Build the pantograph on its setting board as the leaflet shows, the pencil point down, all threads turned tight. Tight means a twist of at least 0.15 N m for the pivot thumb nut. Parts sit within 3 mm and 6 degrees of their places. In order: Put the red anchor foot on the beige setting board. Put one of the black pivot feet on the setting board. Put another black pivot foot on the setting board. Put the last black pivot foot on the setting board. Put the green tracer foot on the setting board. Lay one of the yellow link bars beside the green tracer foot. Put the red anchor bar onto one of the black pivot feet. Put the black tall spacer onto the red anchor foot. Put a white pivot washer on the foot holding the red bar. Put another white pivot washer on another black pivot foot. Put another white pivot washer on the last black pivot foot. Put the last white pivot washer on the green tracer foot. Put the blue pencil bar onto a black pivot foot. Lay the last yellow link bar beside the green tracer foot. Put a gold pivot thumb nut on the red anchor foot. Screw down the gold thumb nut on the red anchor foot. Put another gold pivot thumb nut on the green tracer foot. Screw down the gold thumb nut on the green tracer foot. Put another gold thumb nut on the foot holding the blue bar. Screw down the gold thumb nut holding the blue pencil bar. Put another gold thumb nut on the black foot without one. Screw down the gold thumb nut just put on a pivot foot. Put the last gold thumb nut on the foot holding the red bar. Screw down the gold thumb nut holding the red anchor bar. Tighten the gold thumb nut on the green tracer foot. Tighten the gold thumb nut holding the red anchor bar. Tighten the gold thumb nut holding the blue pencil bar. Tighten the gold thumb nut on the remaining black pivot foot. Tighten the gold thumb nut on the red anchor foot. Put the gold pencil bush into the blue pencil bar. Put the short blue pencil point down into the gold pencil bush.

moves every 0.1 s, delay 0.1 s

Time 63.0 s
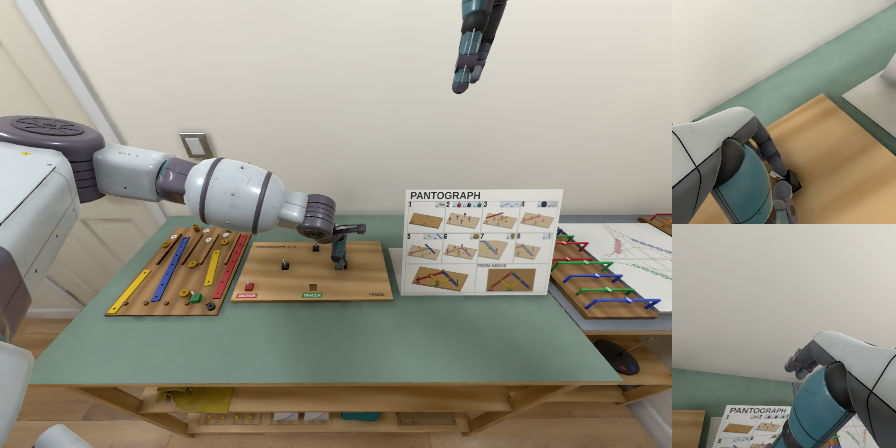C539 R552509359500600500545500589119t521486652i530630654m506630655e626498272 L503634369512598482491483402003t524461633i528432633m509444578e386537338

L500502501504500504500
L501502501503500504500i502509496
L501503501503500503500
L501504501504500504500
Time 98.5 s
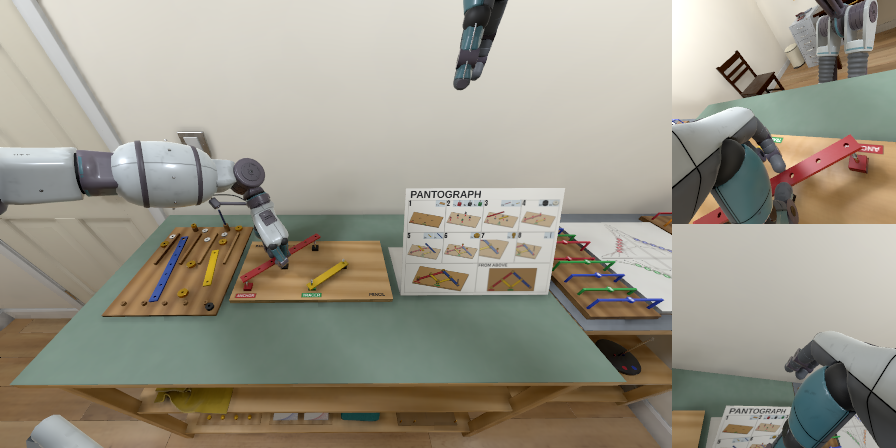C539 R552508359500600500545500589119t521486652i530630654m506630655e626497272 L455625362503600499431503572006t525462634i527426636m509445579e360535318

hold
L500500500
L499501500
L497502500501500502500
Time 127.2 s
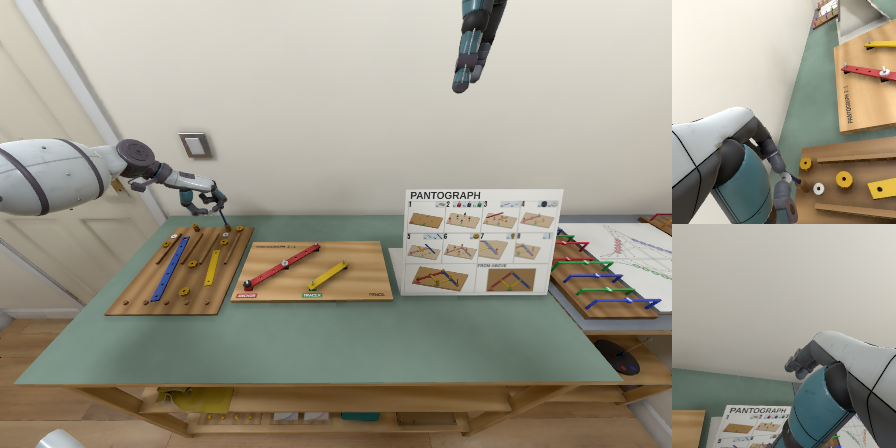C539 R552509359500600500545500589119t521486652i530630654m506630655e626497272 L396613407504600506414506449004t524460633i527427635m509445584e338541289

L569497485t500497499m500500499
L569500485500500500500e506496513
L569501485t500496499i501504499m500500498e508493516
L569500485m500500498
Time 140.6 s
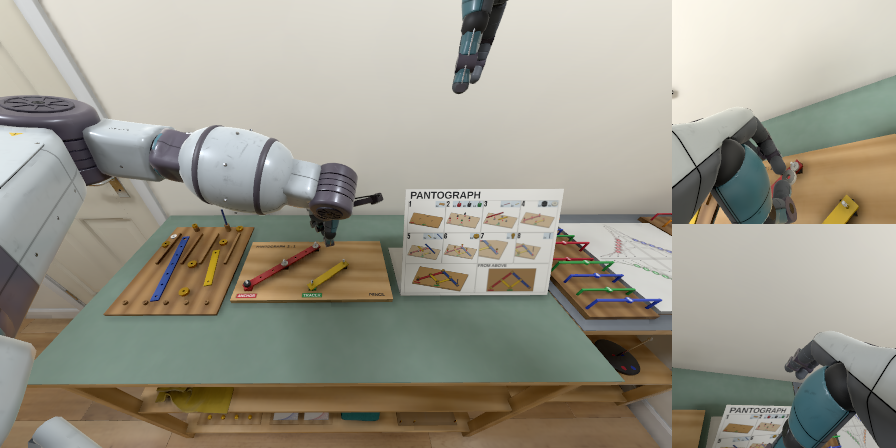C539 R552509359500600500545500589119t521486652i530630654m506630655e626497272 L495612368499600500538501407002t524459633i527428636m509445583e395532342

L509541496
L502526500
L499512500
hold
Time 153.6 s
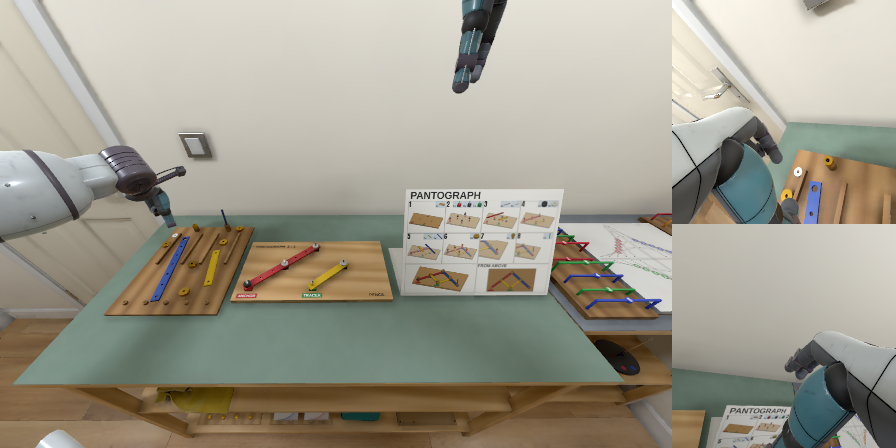C539 R552509359500600500545500589119t521486652i530630654m506630655e626497272 L361611394500600501568501426031t524477635i524406641m508446593e330542270

L494500505501517498500t500493498i502509495
L494499505502517498500t500490499i501510499
L494500505501516498500t500492500i500506500e496503488
L493500505501516498500i500505500e496503490
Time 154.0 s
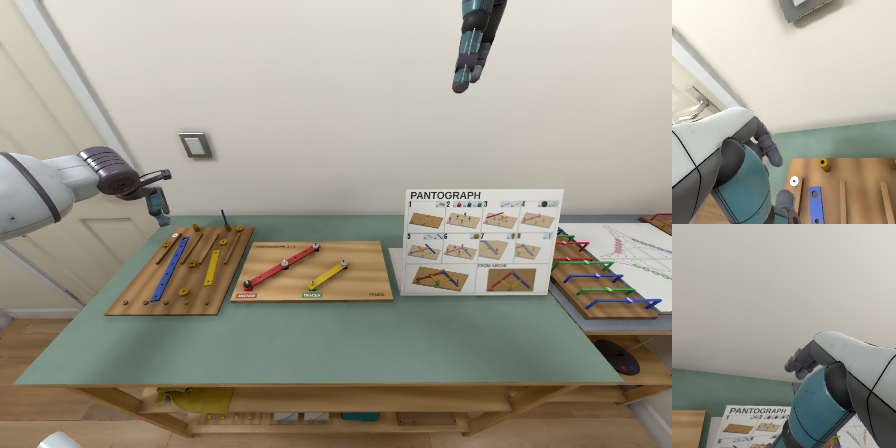C539 R552509359500600500545500589119t521486652i530630654m506630655e626497272 L359611396502600502549500413017t524468633i525417636m508446593e329542265

L494500506501517498500t500497500i500504500e498503493
L493499506501517498500t500501500e498501493
L494502505500517498500t500499500
L494500505500517498500t500498500
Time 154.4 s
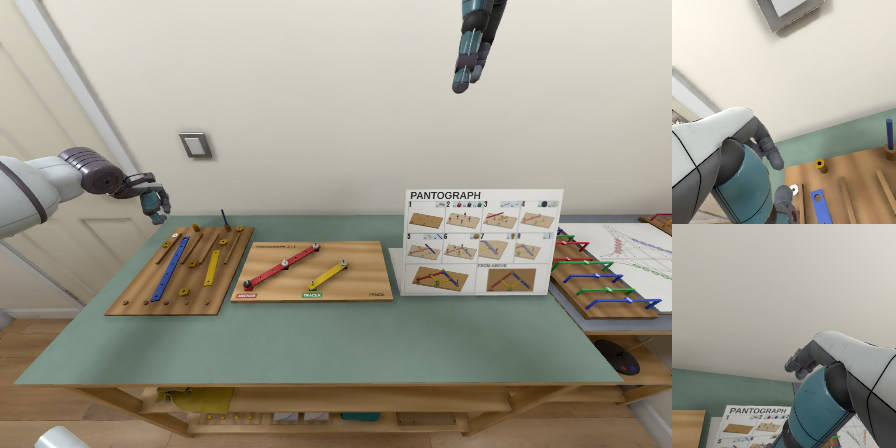C539 R552509359500600500545500589119t521486652i530630654m506630655e626497272 L356612398504600501527500404013t524466633i526420636m508446593e328543263

L494500505500517498500t500499499i500502499
L493499505501516498500t501500500i500500499
L494500506501516498500
L494500506500517498500t500498500i500499500
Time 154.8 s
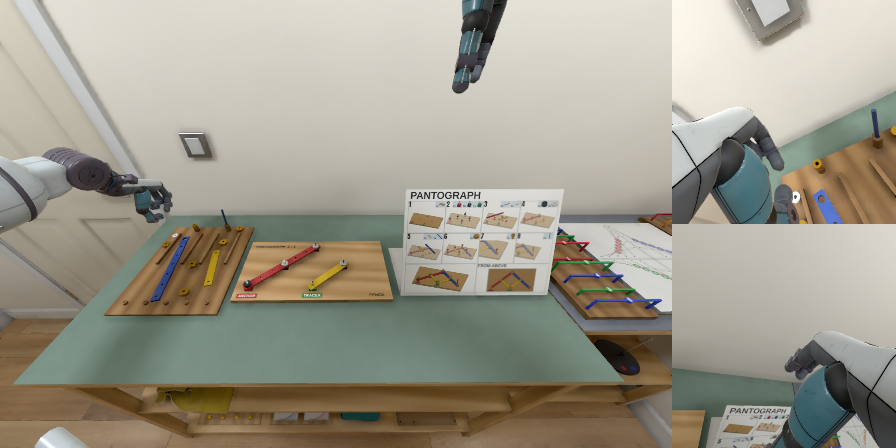C539 R552509359500600500545500589119t521486652i530630654m506630655e626497272 L354611400507600500504500400012t524465633i526421635m508446593e328543263

L494502506500517499500
L494503506500517499500
L494505506500516498500
L494507506499516498500
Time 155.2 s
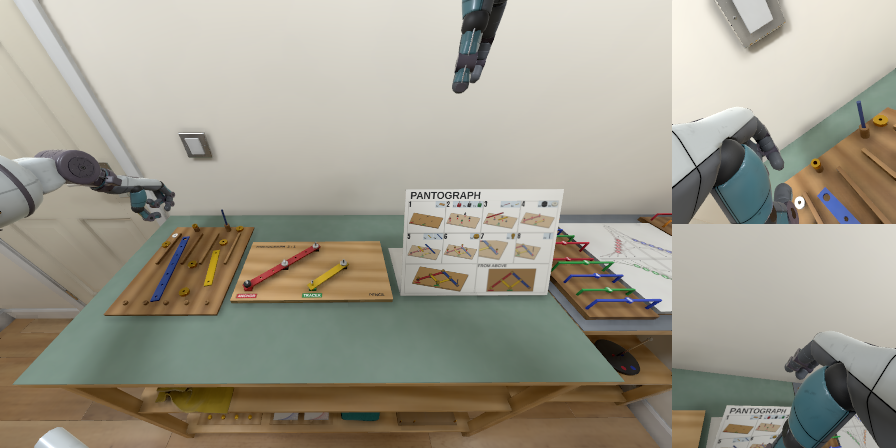C539 R552509359500600500545500589119t521486652i530630654m506630655e626497272 L352613402508600498481500402010t524463633i526420635m508446593e330543267

L494511505499516499500
L495515505499516499500
L495520505500514499500
L495523505500512499500
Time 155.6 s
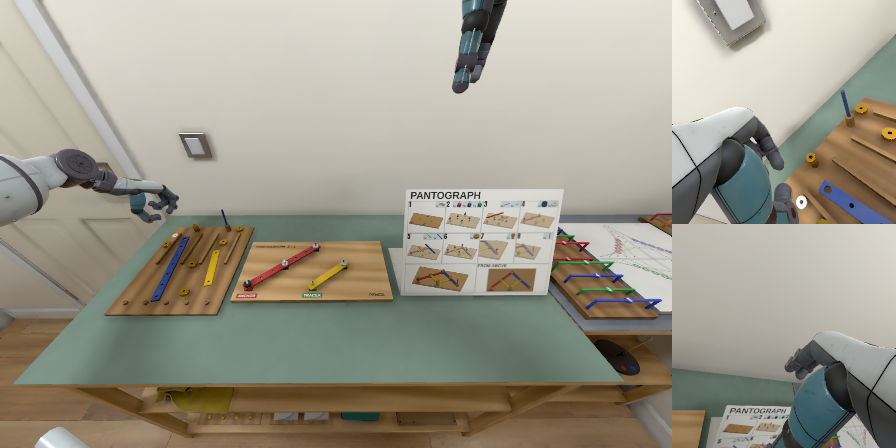C539 R552509359500600500545500589119t521486652i530630654m506630655e626497272 L349618404509599495461499408010t524463633i526420635m508446593e332543274

L496526503500509499500
L498526502500506499500
L499526501500504500500
L500523500
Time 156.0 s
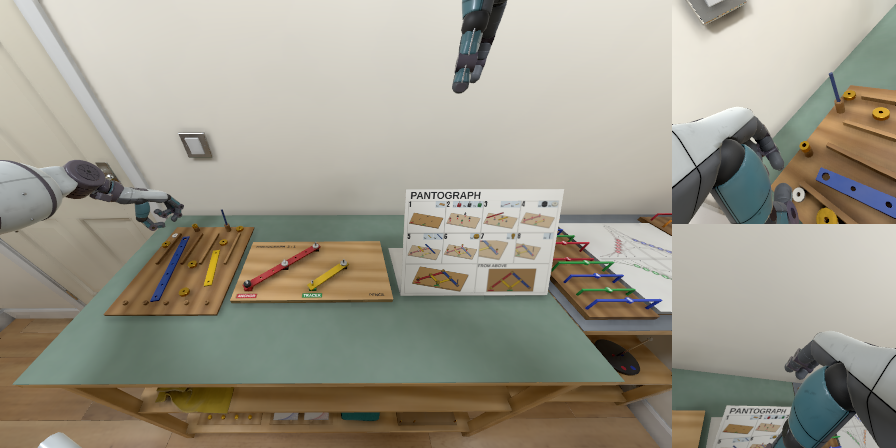C539 R552509359500600500545500589119t521486652i530630654m506630655e626497272 L348628405510599494452499412010t524463633i526420635m508446593e334543280

L500518500
hold
L500502500
hold
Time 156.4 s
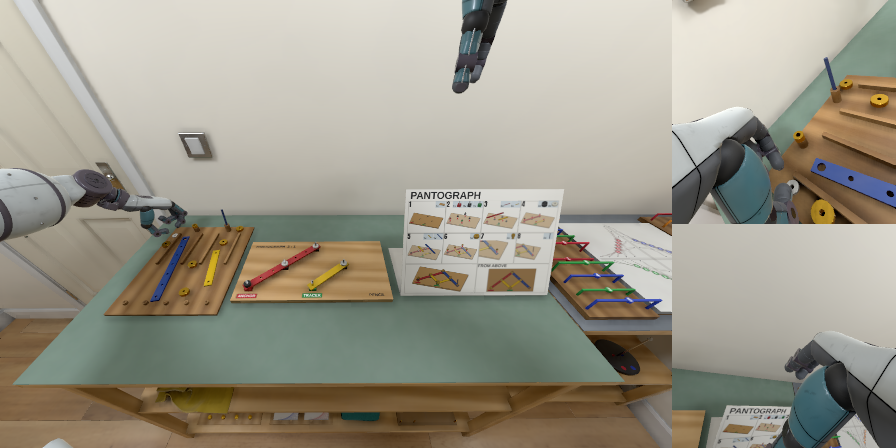C539 R552509359500600500545500589119t521486652i530630654m506630655e626497272 L348633405509599494451499413010t524463633i526420635m508446593e335543282

hold
L501508498501500500500
L501516497502500500500
L501519496502500500500
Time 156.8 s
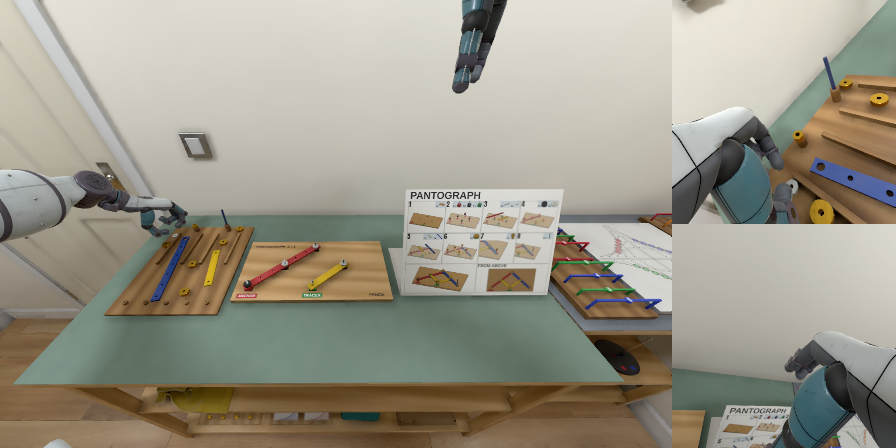C539 R552509359500600500545500589119t521486652i530630654m506630655e626497272 L348636405509599495451500413010t524463633i526420635m508446593e335544282

L500515498
hold
hold
L500500500
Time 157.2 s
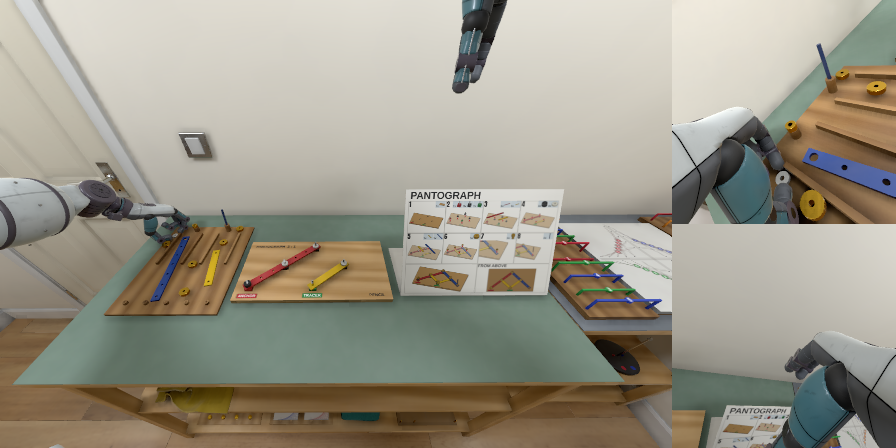C539 R552509359500600500545500589119t521486652i530630654m506630655e626497272 L348640404509600496451501413010t524463633i526420635m508446593e335544282

hold
hold
Lt500498500i500503500
Lt500496500i500505500
hold
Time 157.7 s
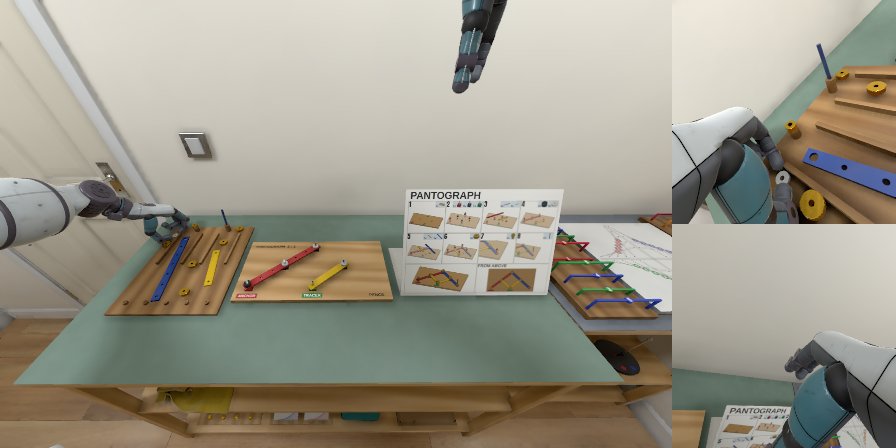C539 R552509359500600500545500589119t521486652i530630654m506630655e626497272 L348640404509600496451501413007t524461633i526423635m508446593e335544282

Lt500497500i500499500
Lt500498500i500499500
Lt500501500
Li500503499m500500499
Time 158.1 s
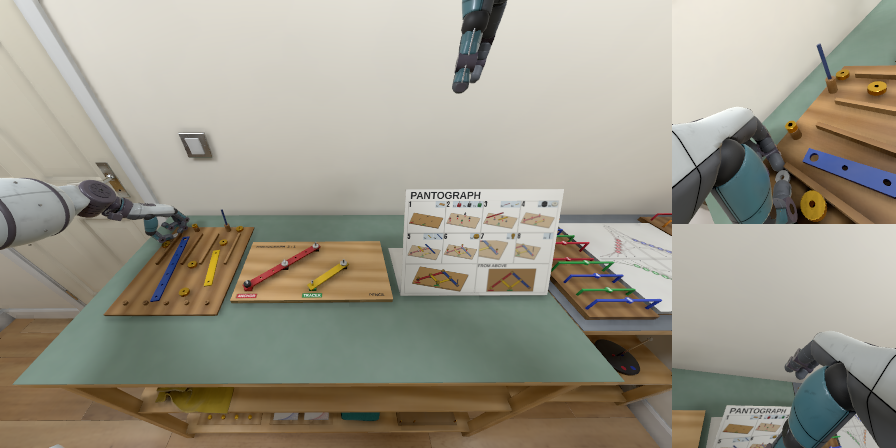C539 R552509359500600500545500589119t521486652i530630654m506630655e626497272 L348640404509600496451501413004t524459633i526423635m508446593e335544282

Lt501499499i501505499m500500496
hold
Lt500499499m500500496
Lt500499500m500500496
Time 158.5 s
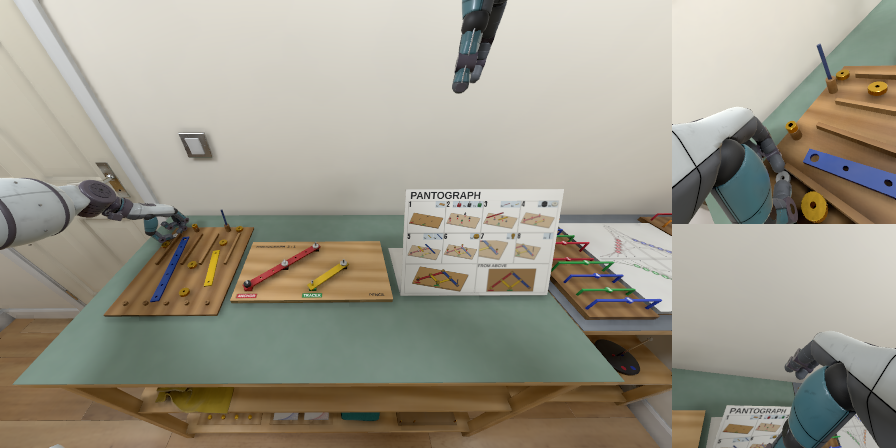C539 R552509359500600500545500589119t521486652i530630654m506630655e626497272 L348640404509600496451501413004t525459633i527426635m508445589e335544282

hold
hold
hold
hold
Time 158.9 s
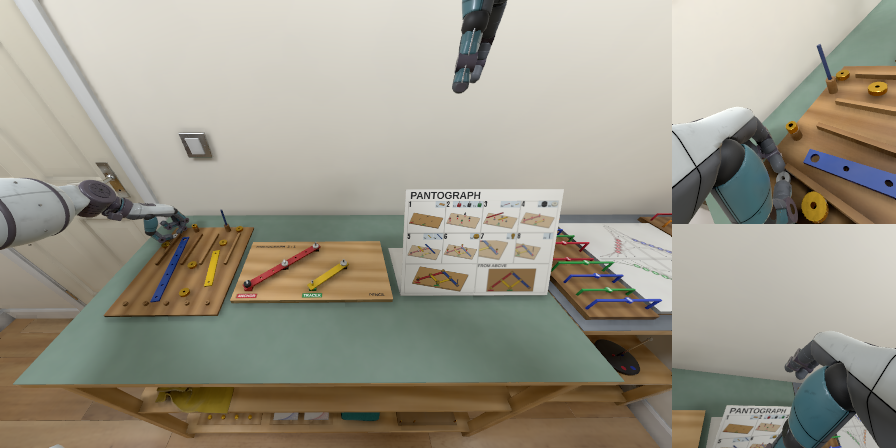C539 R552509359500600500545500589119t521486652i530630654m506630655e626497272 L348640404509600496451501413004t525459633i527426635m508445585e335544282

hold
L501488500
L504473499500501500500
L513459495500503500500t500498500
L526455489500505500500e493499479
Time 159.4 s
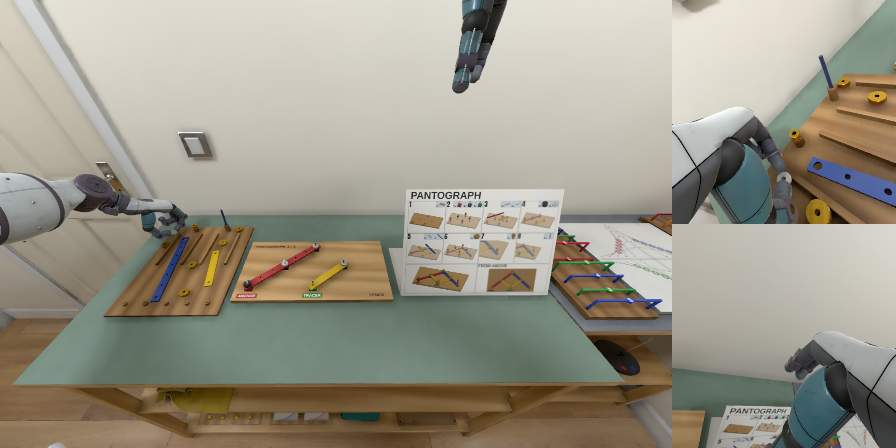C539 R552509359500600500545500589119t521486652i530630654m506630655e626497272 L351631403509600496450501413003t524459633i527426635m508445585e334543278

L541462483500507500500t500498499e493501479
L552473479500510500500e495502483
L560486476499511500500e496501488
L564495474499512500500t500497499i500503499m500500499
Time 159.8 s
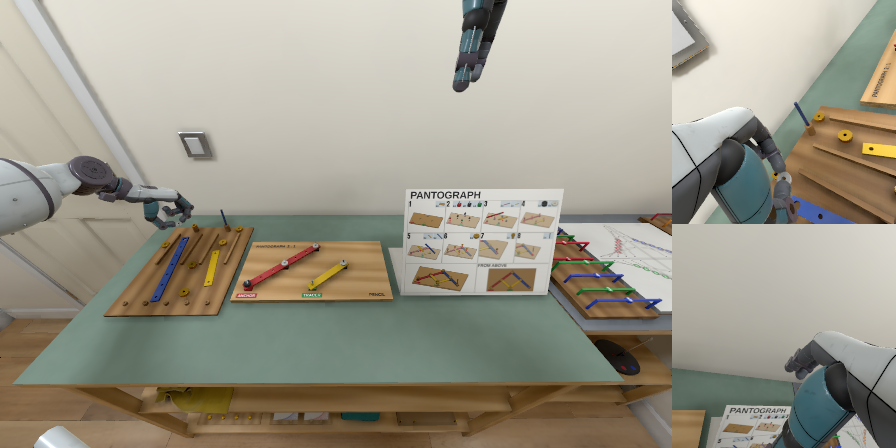C539 R552509359500600500545500589119t521486652i530630654m506630655e626497272 L370619396508600496440501420003t524459633i527426635m508445585e331543271

L565500473499512500500
L565500474499513499500m500500498
L566501473499513499500t501496499m500500497
L566500473499513499500m500499497
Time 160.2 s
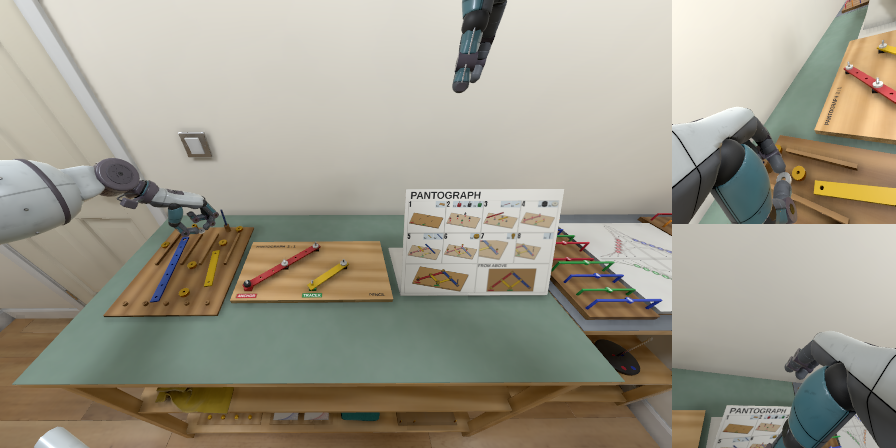C539 R552509359500600500545500589119t521486652i530630654m506630655e626497272 L395619386506600494427500431003t524459633i527426635m508445583e331543271

L566501473499512500500
L565501474499512500500t500496498
L566501474499512499500
L565500474499512499500
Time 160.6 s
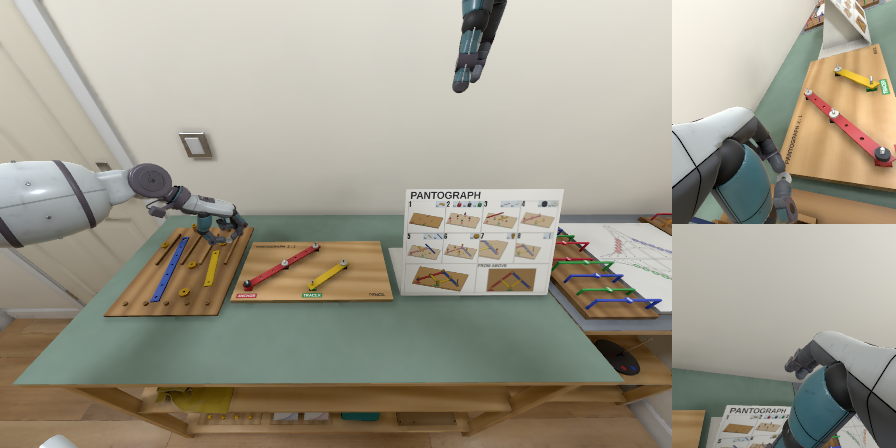C539 R552509359500600500545500589119t521486652i530630654m506630655e626497272 L422619375505600492417499444003t524459633i527426635m508444581e333542277

L566500473499512499500
L565501473500512500500
L565500473500513500500t501497499e517497535
L565500474499513500500m500501501e520495539
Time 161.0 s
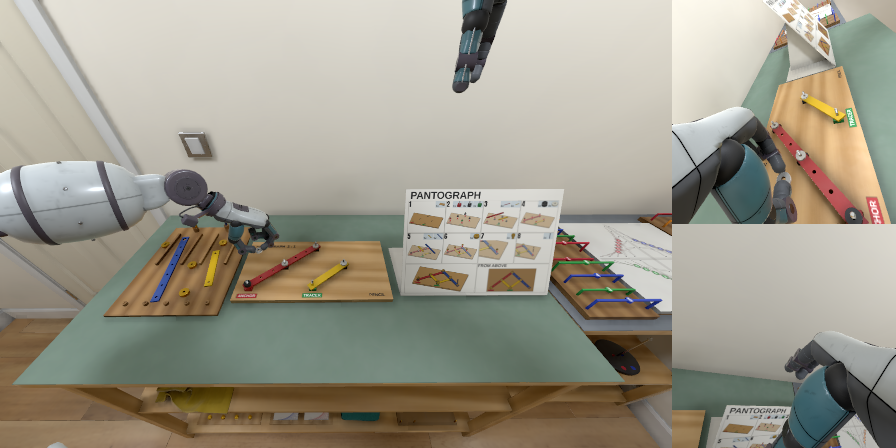C539 R552509359500600500545500589119t521486652i530630654m506630655e626497272 L448619364503600491409499459003t524459633i527426635m508444581e339542289

L565500475499512500500t500498499i500502499m500501502e524495541
L563505474499511500500m500501503e527498542
L559509476500511499500e530498541
L552515478500510499500e531500539
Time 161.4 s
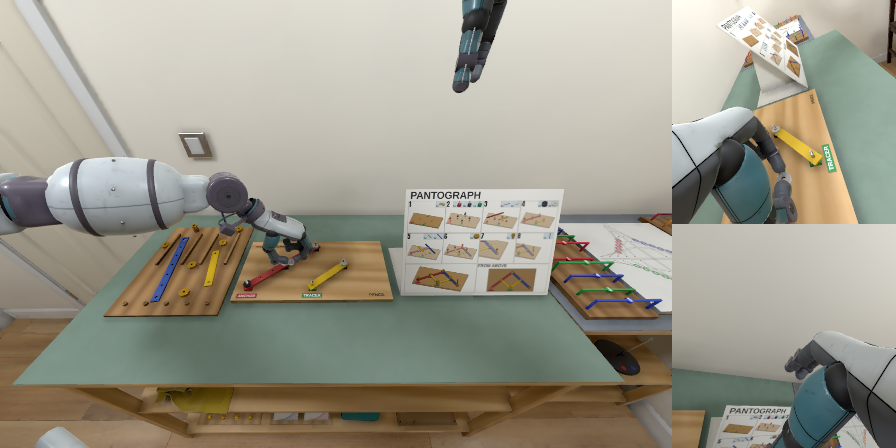C539 R552509359500600500545500589119t521486652i530630654m506630655e626497272 L473620354501600490403498475003t524459633i527426635m508446584e349540306

L535520485500507499500
L518521492
L505514498t501497499i501503499
L500506499
